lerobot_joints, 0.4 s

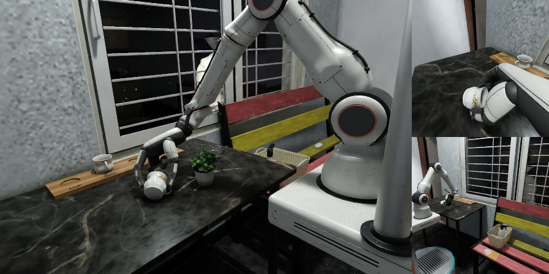R joints -10 33 110 -91 -58 114, 532 295 344, -41 41 -82, 70 71 0, 56, tips 21 26 177, 33 105 178, 9 101 178, -14 58 83, -30 58 75. Torso joints 435. Base. Camera -154 637 716, 74 -60 -29, -64 -76 -6
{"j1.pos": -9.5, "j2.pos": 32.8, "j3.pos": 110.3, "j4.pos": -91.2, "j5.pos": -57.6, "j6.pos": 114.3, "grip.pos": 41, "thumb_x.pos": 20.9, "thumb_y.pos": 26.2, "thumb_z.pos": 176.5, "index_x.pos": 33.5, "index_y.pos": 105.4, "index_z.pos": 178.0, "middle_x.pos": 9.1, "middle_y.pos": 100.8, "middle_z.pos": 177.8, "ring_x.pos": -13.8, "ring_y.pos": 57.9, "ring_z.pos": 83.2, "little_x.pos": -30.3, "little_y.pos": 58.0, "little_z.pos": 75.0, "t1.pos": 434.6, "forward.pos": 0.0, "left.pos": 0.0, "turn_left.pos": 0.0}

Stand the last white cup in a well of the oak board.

{"j1.pos": -10.5, "j2.pos": 28.9, "j3.pos": 109.0, "j4.pos": -94.8, "j5.pos": -57.9, "j6.pos": 117.8, "grip.pos": 30, "thumb_x.pos": 22.2, "thumb_y.pos": 42.7, "thumb_z.pos": 173.7, "index_x.pos": 32.5, "index_y.pos": 95.8, "index_z.pos": 176.3, "middle_x.pos": 8.6, "middle_y.pos": 94.4, "middle_z.pos": 175.9, "ring_x.pos": -14.2, "ring_y.pos": 60.2, "ring_z.pos": 79.8, "little_x.pos": -30.6, "little_y.pos": 59.4, "little_z.pos": 71.9, "t1.pos": 434.7, "forward.pos": 0.1, "left.pos": 0.0, "turn_left.pos": 0.0}
